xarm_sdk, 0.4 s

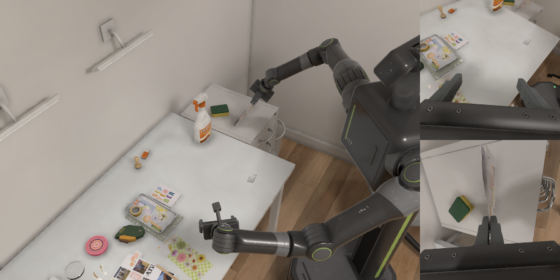R 276 -734 131, 32 -30 -90, -65 62 -44, 2. L 643 24 261, -7 -76 -64, -100 9 0, 100. Camera 813 809 1436, -14 -70 -70, -98 21 -2
right.set_servo_cartesian([276.0, -734.1, 131.5, -153.9, -0.2, -133.5])
right.set_gripper_position(16)
left.set_servo_cartesian([643.2, 24.0, 261.2, 179.8, -50.0, -94.8])
left.set_gripper_position(773)

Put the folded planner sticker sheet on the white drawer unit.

right.set_servo_cartesian([262.0, -727.0, 86.7, -147.8, -0.4, -134.9])
right.set_gripper_position(0)
left.set_servo_cartesian([642.8, 24.0, 261.3, 179.8, -50.0, -94.8])
